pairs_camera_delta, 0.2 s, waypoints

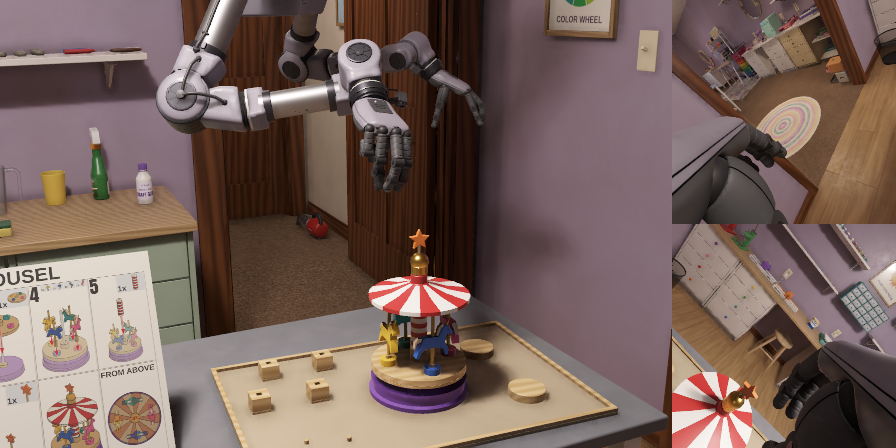R 81 -66 1222, -9 100 4, 42 7 -91, 30, tips 15 24 124, 22 69 126, 5 69 126, -11 40 66, -27 37 60. L 314 -264 1984, 9 96 26, -98 4 22, 96, tips 15 12 123, 26 -105 124, 5 -106 125, -16 -106 122, -40 -102 103. Base. Camera 612, -2 -96 -28

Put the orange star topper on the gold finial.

R: position x=-6 y=-4 z=+7 rotation rx=+0.2 ry=+0.0 rz=+0.2 grip=+1 thumb thumb_x=+0 thumb_y=+0 thumb_z=+0 index index_x=+0 index_y=+0 index_z=+0 middle middle_x=+0 middle_y=+0 middle_z=+0 ring ring_x=+0 ring_y=+0 ring_z=+0 little little_x=+0 little_y=+0 little_z=-1 | L: position x=+0 y=+0 z=+0 | base forward=+0 left=+0 turn_left=+0.0
